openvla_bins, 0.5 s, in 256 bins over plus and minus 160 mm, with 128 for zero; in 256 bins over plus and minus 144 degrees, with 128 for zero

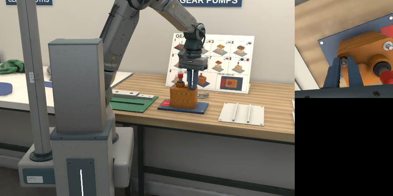R 187 -52 1414, 0 95 31, -84 -17 52, 12. Camera 492, -1 -95 -31

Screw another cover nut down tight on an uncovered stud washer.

129 127 128 128 86 114 63
